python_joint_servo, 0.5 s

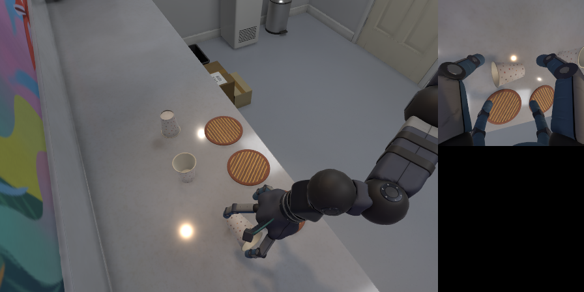R joints -21 30 56 62 -64 88, 489 17 113, 27 -30 -91, -62 -78 7, 120, tips 0 -69 147, 67 0 147, 0 67 147, -67 0 147. Torso joints 639. Base. Camera 660 182 711, -27 -54 -80, -89 45 -1
arm.servo_j([-0.368, 0.526, 0.980, 1.077, -1.124, 1.531])
arm.gripper.move(0.120)
arm.move_thumb(0.000, -0.069, 0.147)
arm.move_index(0.067, 0.000, 0.147)
arm.move_middle(0.000, 0.067, 0.147)
arm.move_ring(-0.067, 0.000, 0.147)
torso.move(0.639)
base.move(0.000, 0.000, 0.000)

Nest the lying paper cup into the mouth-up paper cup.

arm.servo_j([-0.389, 0.537, 0.919, 1.129, -1.073, 1.577])
arm.gripper.move(0.125)
arm.move_thumb(0.000, -0.071, 0.146)
arm.move_index(0.071, 0.000, 0.146)
arm.move_middle(0.000, 0.071, 0.146)
arm.move_ring(-0.071, 0.000, 0.146)
